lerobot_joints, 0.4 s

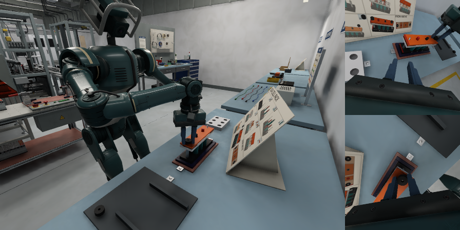R joints 73 29 -70 83 -106 99 103, 525 -146 102, 0 0 -100, -79 -61 0, 26. L joints 22 48 -30 126 54 -57 -163, 460 126 123, 55 -59 -60, -61 -77 19, 28. Torso joints 425. Base. Camera 714 -645 428, -42 82 -38, 89 46 1
{"right_j1.pos": 72.9, "right_j2.pos": 29.0, "right_j3.pos": -70.1, "right_j4.pos": 83.1, "right_j5.pos": -106.3, "right_j6.pos": 99.0, "right_j7.pos": 102.6, "right_grip.pos": 24, "left_j1.pos": 22.3, "left_j2.pos": 48.1, "left_j3.pos": -30.4, "left_j4.pos": 126.2, "left_j5.pos": 54.4, "left_j6.pos": -56.9, "left_j7.pos": -163.1, "left_grip.pos": 25, "t1.pos": 424.5, "forward.pos": 0.0, "left.pos": 0.0, "turn_left.pos": 0.0}

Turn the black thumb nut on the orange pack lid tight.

{"right_j1.pos": 69.9, "right_j2.pos": 27.8, "right_j3.pos": -65.4, "right_j4.pos": 83.1, "right_j5.pos": -109.5, "right_j6.pos": 102.2, "right_j7.pos": 151.7, "right_grip.pos": 13, "left_j1.pos": 22.3, "left_j2.pos": 48.1, "left_j3.pos": -30.3, "left_j4.pos": 126.3, "left_j5.pos": 54.4, "left_j6.pos": -57.0, "left_j7.pos": -163.1, "left_grip.pos": 25, "t1.pos": 424.1, "forward.pos": -0.1, "left.pos": 0.2, "turn_left.pos": 0.0}
